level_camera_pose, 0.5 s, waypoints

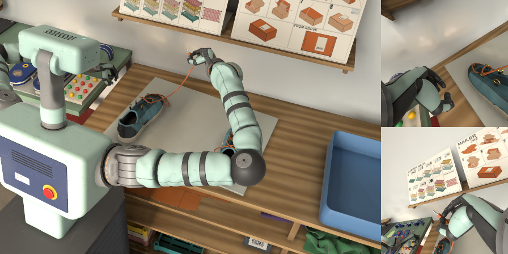R 33 691 1036, -82 35 45, 47 -3 88, 0, tips 15 31 90, 16 45 92, 6 38 53. L -268 986 1259, 34 93 -16, -42 0 -91, 6, tips 14 -26 90, 15 -53 92, 5 -37 62. Base. Camera 1123, 4 70 72, 100 -5 0
R508673509418535545547497588000t500500500i500500500m500500500 L433747565534593484458500409006t500500500i500500500m500500500 B500500500

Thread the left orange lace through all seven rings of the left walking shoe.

R511698504431566531545506589000t502515491i503486490
